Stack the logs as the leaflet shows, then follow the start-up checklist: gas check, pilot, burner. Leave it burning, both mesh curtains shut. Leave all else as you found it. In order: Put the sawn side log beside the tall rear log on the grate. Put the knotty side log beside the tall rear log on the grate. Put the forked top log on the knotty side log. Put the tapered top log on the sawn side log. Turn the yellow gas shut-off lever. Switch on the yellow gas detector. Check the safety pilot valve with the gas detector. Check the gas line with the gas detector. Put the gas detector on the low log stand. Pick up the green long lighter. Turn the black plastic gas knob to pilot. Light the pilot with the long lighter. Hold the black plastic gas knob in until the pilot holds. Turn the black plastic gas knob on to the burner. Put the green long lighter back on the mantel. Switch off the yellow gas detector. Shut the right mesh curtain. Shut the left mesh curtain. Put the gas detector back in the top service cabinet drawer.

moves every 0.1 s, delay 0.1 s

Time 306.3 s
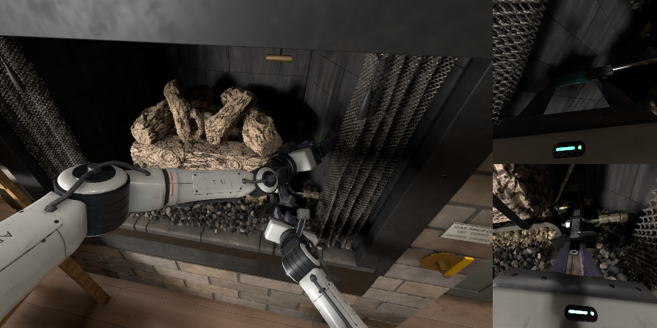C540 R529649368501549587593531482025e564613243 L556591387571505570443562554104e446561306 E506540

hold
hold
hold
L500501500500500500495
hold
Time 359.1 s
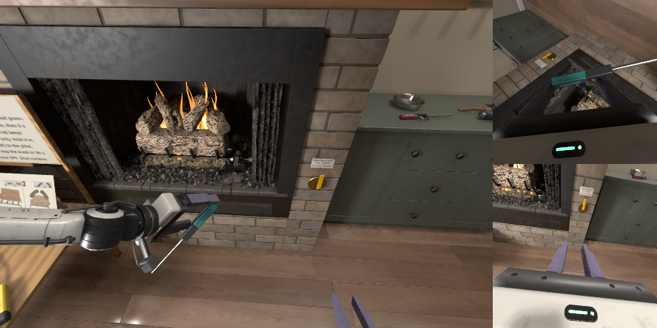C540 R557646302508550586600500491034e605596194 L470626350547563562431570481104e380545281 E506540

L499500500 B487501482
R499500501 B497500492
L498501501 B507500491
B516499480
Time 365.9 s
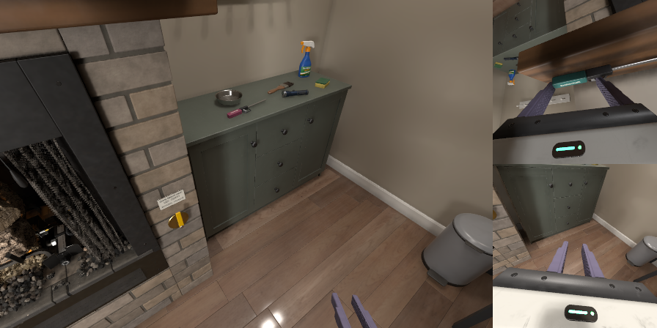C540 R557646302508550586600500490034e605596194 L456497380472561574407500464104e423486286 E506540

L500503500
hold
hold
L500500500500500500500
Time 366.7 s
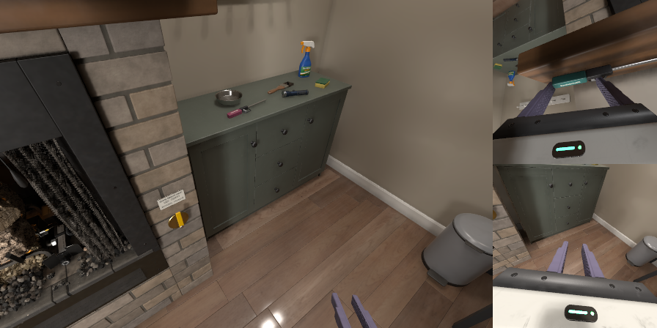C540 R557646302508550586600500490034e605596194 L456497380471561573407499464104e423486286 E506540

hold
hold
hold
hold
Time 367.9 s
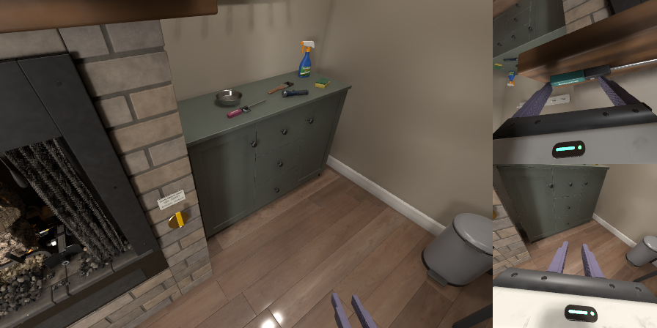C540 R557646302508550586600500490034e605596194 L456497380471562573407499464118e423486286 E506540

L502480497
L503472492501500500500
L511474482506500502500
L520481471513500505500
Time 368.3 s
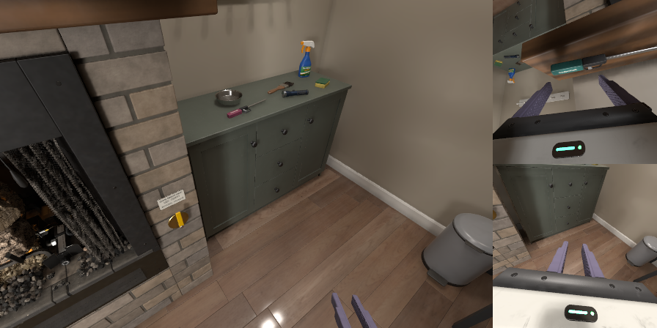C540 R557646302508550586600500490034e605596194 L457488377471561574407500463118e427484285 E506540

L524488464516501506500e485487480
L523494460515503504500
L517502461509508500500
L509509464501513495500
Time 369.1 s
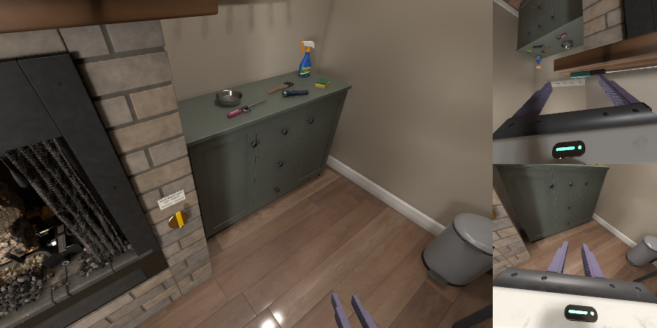C540 R557646302508550586600500490034e605596194 L469490347495546589401512488118e405483273 E506540

L499530476493515490500
L500534477494515490500
L500541480494515490500
L499547483493514490500
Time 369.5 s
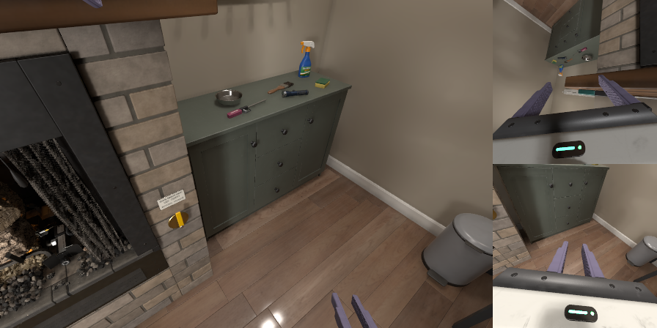C540 R557646302508550586600500490034e605596194 L469504337523551583404527509118e387495269 E506540

L499551486493512491500e467542485
L499553489494510491500e472540481
L499553492494509492500
L499554495494507493500
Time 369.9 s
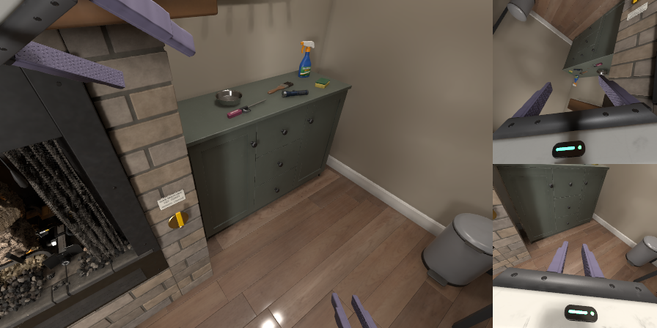C540 R557646302508550586600500490034e605596194 L468527331544553572412542523118e373515263 E506540

L499554499494505493500
L499554501494503494500
L499554503494502494500
L500553506494501495500
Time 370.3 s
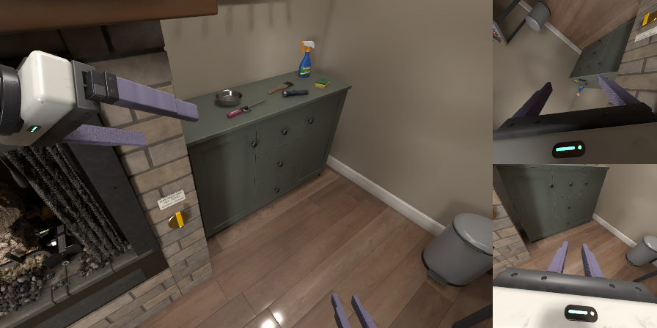C540 R557646302508550586600500490034e605596194 L468550331554554564419553524118e366529255 E506540

L500553508494499495500
L499553509494498495500
L499553510494497496500
L500553512494495496500e504505513
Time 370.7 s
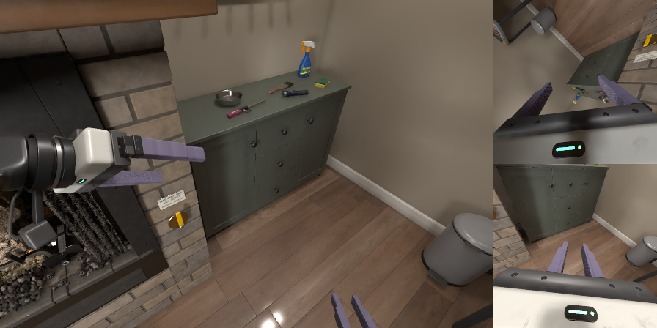C540 R557646302508550586600500490034e605596194 L468574334558555560423561518118e365536253 E506540

L501553513494494496500e507504519
L501552514494493497500
L501551515494492497500
L502551516493491497500
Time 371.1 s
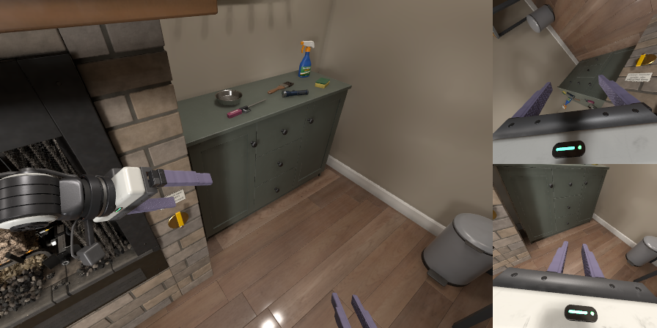C540 R557646302508550586600500490034e605596194 L468597340556558560426567505118e368538261 E506540

L502550517493490497500
L502548517493489497500
L501540514494490497500
L501529511496493498500
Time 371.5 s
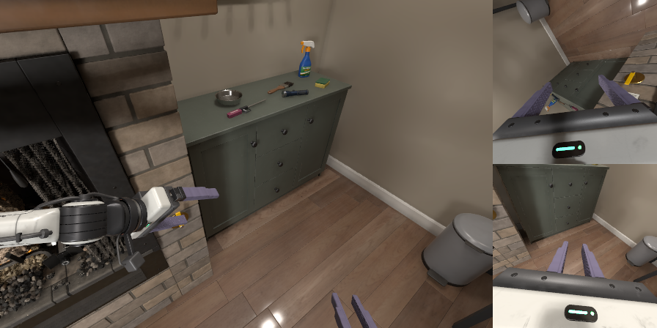C540 R557646302508550586600500490034e605596194 L469619347550562561430570487118e374548272 E506540

L500516507498496500500
L500506502499498500500
L500500500
hold
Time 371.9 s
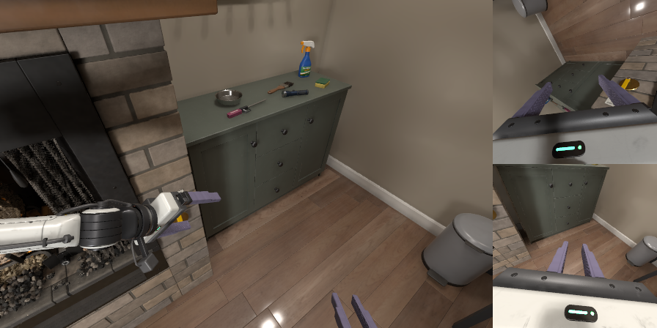C540 R557646302508550586600500490034e605596194 L470625350547563562431570481118e377553275 E506540

hold
hold
L500499500
L500498500
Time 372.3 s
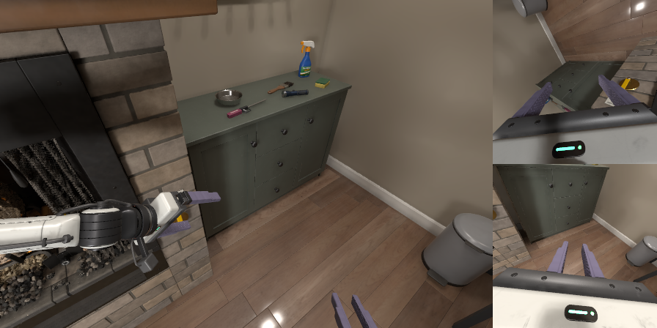C540 R557646302508550586600500490034e605596194 L470625350547563562431570481118e377553275 E506540

hold
hold
hold
B499500498
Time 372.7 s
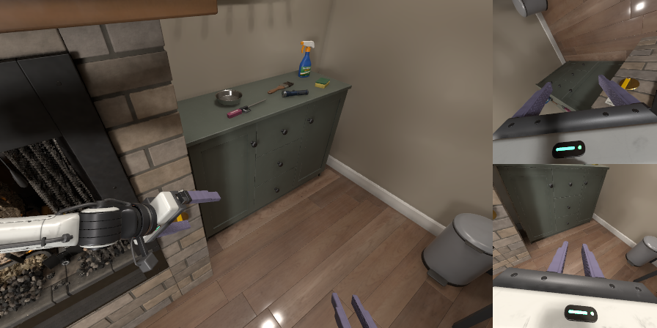C540 R557646302508550586600500490034e605596194 L470625350547563562431570481118e377553275 E506540

B494500491
L500500500 B485500480
B476501468
L501499499 B468501457
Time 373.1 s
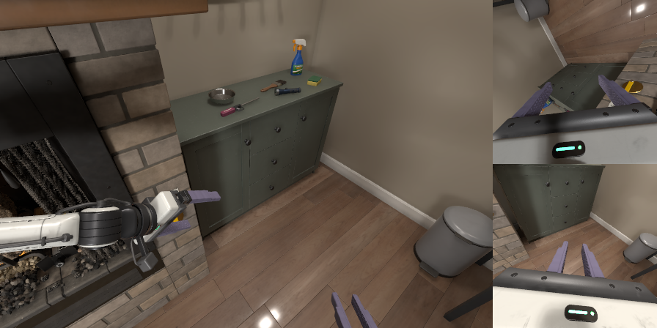C540 R557646302508550586600500490034e605596194 L470625350547563562431570481118e377552275 E506540

R501500499 B461502448
R501500499 B455502440
L501499499 B450503433
R500499499 B447504427
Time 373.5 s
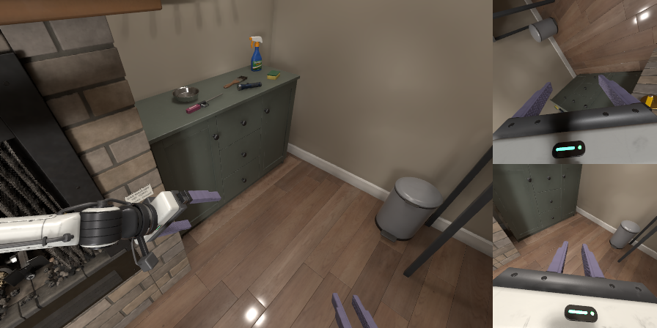C540 R557646302508550586600500491034e606596199 L470625350547563562431570481118e376553275 E506540

B445504424
B444504424
B445504425
B447504428
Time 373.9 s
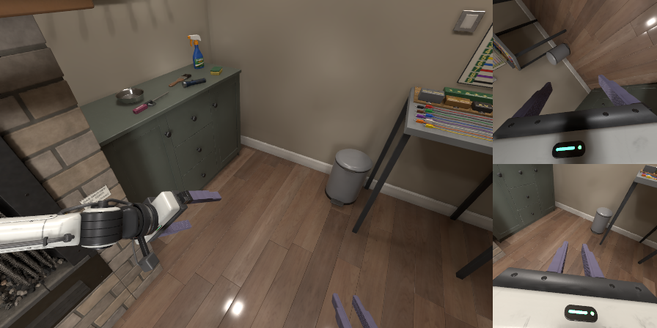C540 R557646302508550586600500491034e606596200 L470625350547563562431570481118e376553275 E506540

B450503432
B455502438
B461502446
B467502456
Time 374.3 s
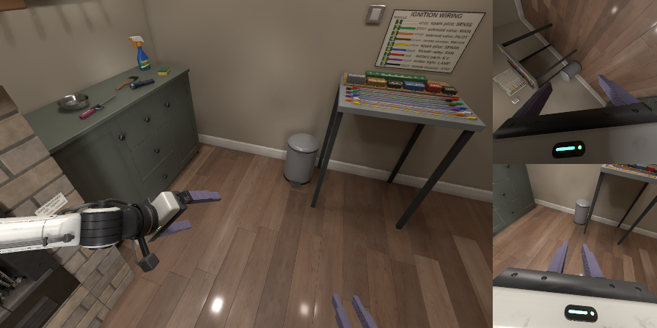C540 R557646302508550586600500491034e606596199 L470625350547563562431570481118e376553276 E506540

L499501501 B475501467
R499500501 B484500478
L499501501 B493500489
R499501502 L498501501 B496500501
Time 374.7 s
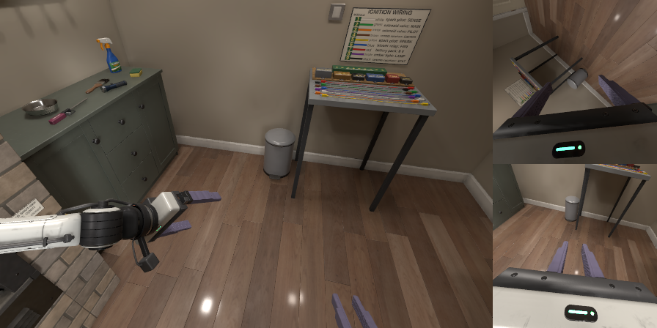C540 R557646302508550586600500490034e605596195 L470625350547563562431570481118e377553276 E506540

B491500513
B482499525
L499498498 B473499536
B466499546
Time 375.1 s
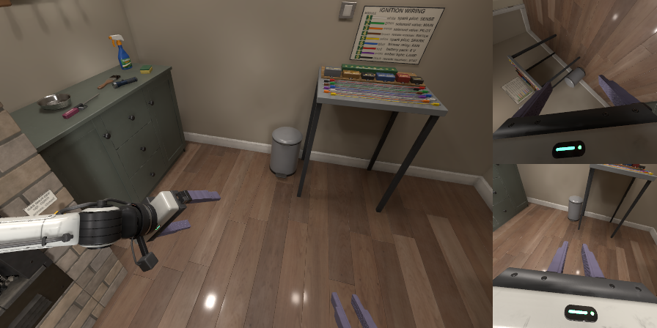C540 R557646302508550586600500490034e605596194 L469625350547563562431570481118e378553278 E506540

R499499500 B460498554
L499500499 B454497562
B450497568
L500499499 B447497573
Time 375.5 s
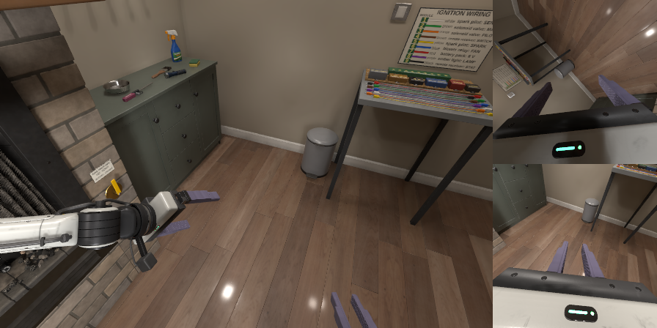C540 R557646303508550586600500490034e605596194 L469625350547563562431570481118e379552281 E506540

B445496576
R500500500 B444496577
B444496576
L500500500 B446496573
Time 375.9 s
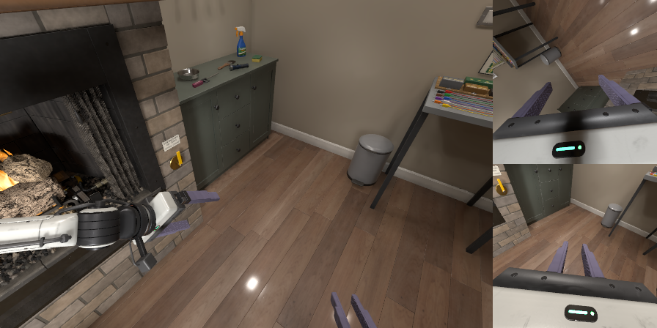C540 R557646303508550586600500490034e605596194 L469625350547563562431570481118e379552281 E506540

B450497569
B455497563
B460498556
B466498547
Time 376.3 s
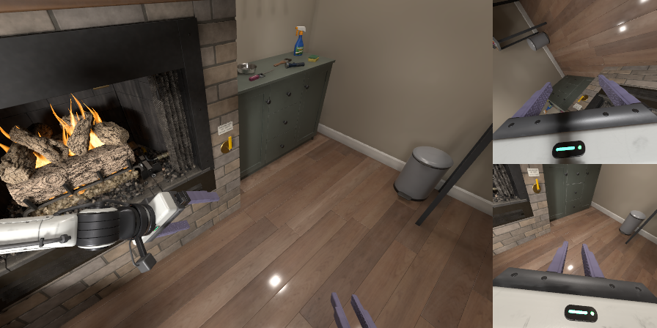C540 R557646303509550586600500490034e605597194 L469625350547563562432570481118e378552280 E506540

L501500501 B473499537
R501501500 L502501501 B481500526
B489500515
R501501500 L501501501 B498500507
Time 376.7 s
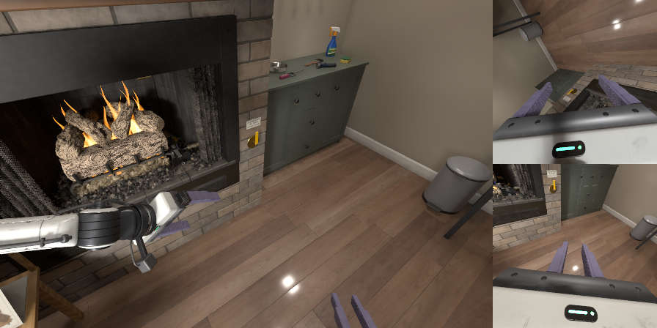C540 R557646303508550586600500490034e605596194 L469625350547563562431570481118e377553276 E506540

B507500509
B517500520
L499501501 B526501534
R499500502 B535502546
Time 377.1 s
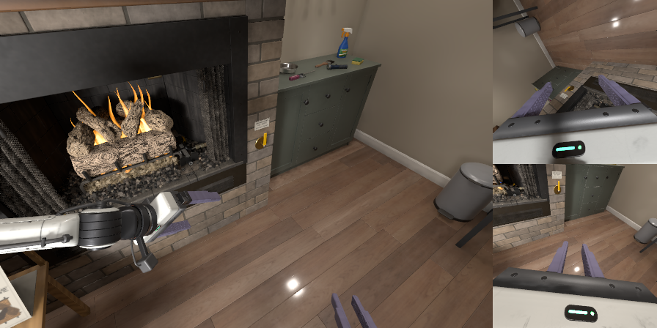C540 R557646303508550586600500490034e605596191 L470624350547563562431570481118e378553276 E506540

B542502556
L499501501 B548503563
B552503569
L499500500 B555504574
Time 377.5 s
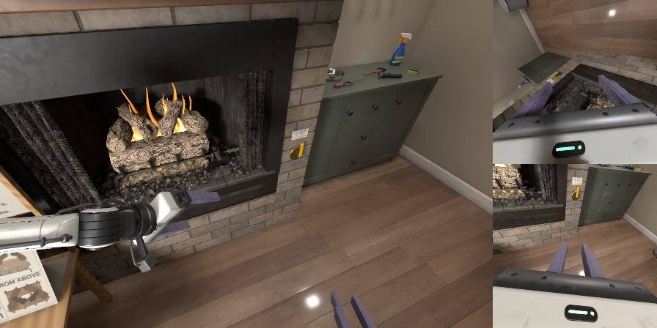C540 R557646303508550586600500490034e604596189 L469625350547563562431570481118e378553275 E506540

L499500500 B557504576
B557504575
B554504572
B550503567
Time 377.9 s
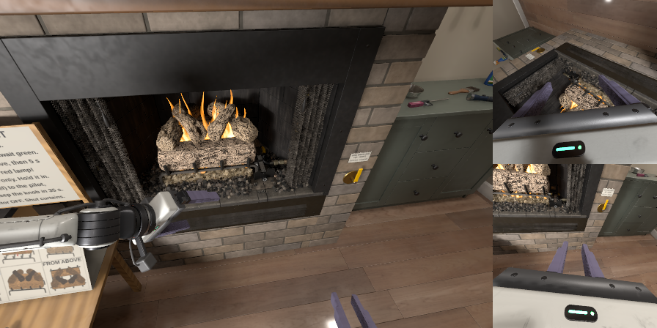C540 R557646303508550586600500490034e604596188 L469625350547563562431570481118e378552275 E506540

B546503560
B539502552
B531501542
L501499499 B522501530
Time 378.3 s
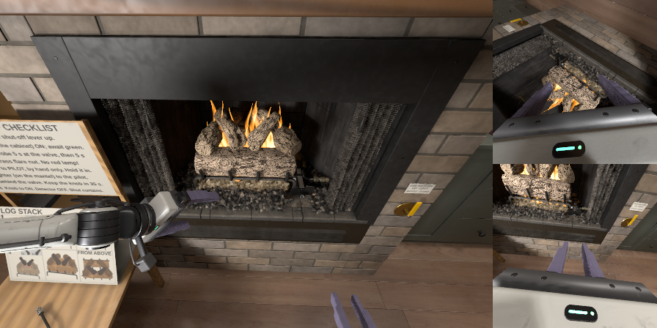C540 R557646302508550586600500490034e605596194 L469625349547563562431570481118e377552274 E506540

B513500518
R501500499
L501500499
hold
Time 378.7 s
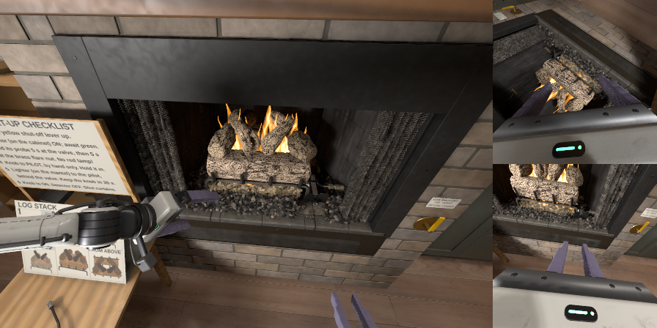C540 R557646302508550586600500490034e605596194 L469625350547563562431570481118e377552275 E506540

hold
R500500500
hold
hold
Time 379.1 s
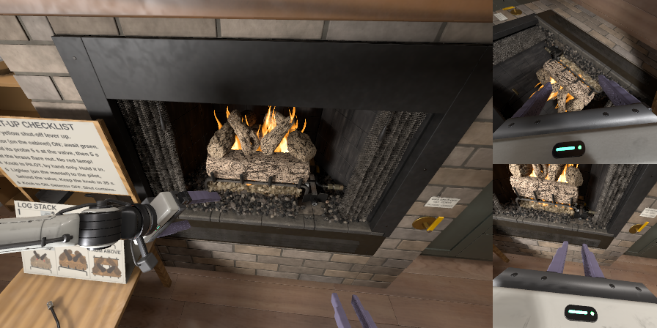C540 R557646302508550586600500490034e605596194 L470625350547563562431570481118e377553275 E506540

R507492511500501500466 L493508495499495501460
R515484522500502500500 L484516489498490502500
R521479531500503500500 L478523484497486502500
R524475536500504500500 L474525482496483502500
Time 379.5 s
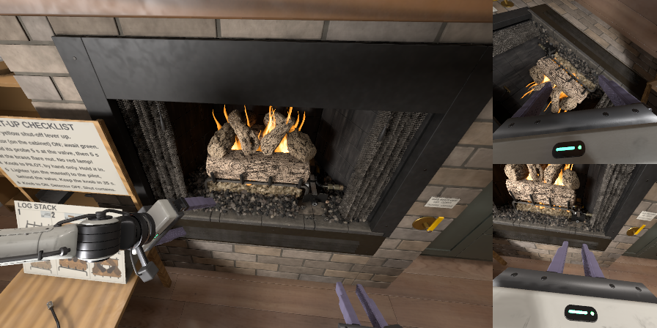C540 R561641309510550586599500488034e607596197 L465629347540565565432569473110e376555273 E506540

R526473538500504500500 L472527480496482503500
R527473538500504500500 L472527480496483504500
R527473539500504500500 L472527479495483503500
R526473539500504500500 L472526479495482503500
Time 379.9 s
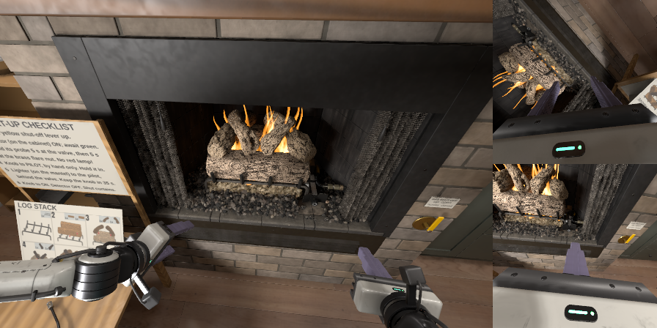C540 R573629326515550585598500482000e612595210 L453641338519570568440563452078e376561269 E506540

R526473538500504500500 L471526479496482504500
R526472538500503500500 L471526478496483504500
R526472538500503500500 L470525477495483503500
R526473538500504500500e500495531 L471525477495482503500e505510500
